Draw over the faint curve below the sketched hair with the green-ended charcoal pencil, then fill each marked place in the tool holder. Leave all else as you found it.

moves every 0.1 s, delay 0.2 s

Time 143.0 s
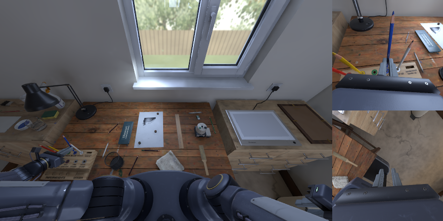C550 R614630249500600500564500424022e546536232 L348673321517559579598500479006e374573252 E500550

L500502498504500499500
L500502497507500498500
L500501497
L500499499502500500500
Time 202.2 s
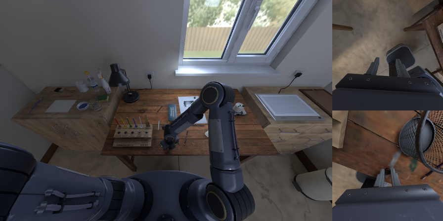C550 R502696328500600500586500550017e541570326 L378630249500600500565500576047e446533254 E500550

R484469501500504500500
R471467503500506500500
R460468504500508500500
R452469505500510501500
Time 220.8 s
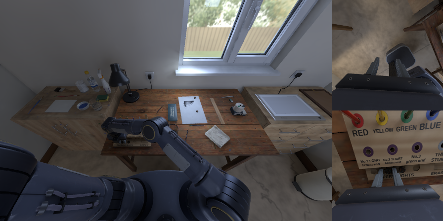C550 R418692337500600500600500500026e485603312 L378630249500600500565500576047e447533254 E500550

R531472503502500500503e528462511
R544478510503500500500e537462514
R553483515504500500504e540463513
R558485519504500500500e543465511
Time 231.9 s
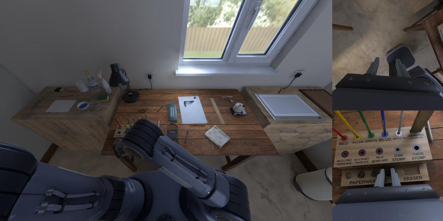C550 R439691339501583556600499500017e480578289 L378630249500600500565500576047e447533254 E500550

R501500498498500500500
R501501499492500500500
R501501500487500500500
R501502500485500500500
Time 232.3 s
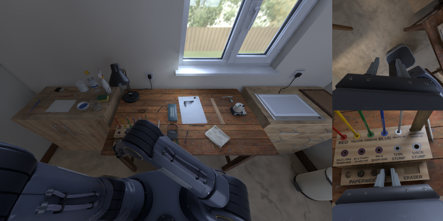C550 R439691338500584555600500500017e480577289 L378630249500600500565500576047e447533254 E500550

R500501500486500500500
R500500500492500500500
hold
hold
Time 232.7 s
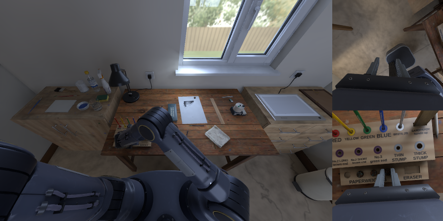C550 R439692339500593537600500500017e488578303 L378630249500600500565500576047e447533254 E500550

hold
R501499499500500500510
R500499499500500500509
hold
hold
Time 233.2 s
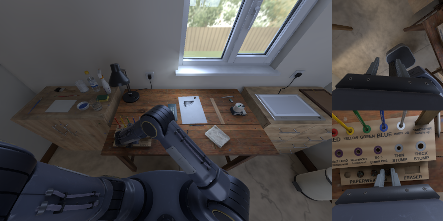C550 R439692339501594534600500500017e489579305 L378630249500600500565500576047e447533254 E500550

hold
hold
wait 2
R501484497
R501467494
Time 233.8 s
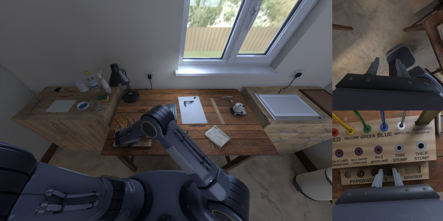C550 R438692339501594534600500500026e489579305 L378630249500600500565500576047e447533254 E500550

R501453492
R501447492
R500442495e524471495
R501444498
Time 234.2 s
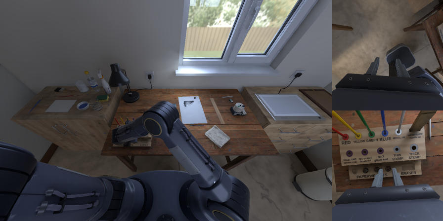C550 R439680337500594535600500500026e494571302 L378630249500600500565500576047e447533254 E500550

R502464500500500500500
R501487499
hold
hold
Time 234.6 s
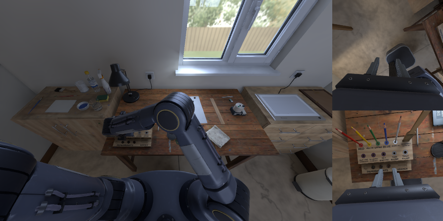C550 R438659336500594535600500500026e502561300 L378630249500600500565500576047e446533254 E500550

hold
hold
B501497500
B505489500
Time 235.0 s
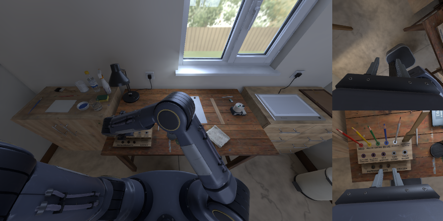C550 R438658336500594534600500500026e502560300 L378630249500600500565500576047e447533254 E500550

B510478501
B515467501
B520457501
B523451501
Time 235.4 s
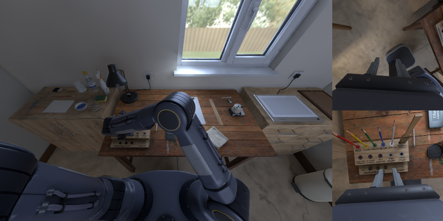C550 R439658336500594535600500500026e502560300 L379630249500600500565500576047e446533253 E500550

B526445502
B527442502
B527442502
B526444501
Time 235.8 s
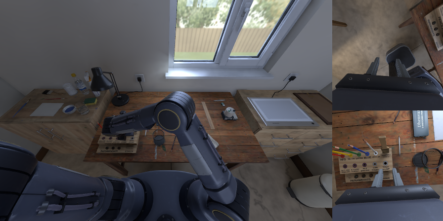C550 R439658336500594535600500500026e500560299 L379630249500600500565500576047e444533252 E500550

B524449502
B520456501
B516465501
B511476501
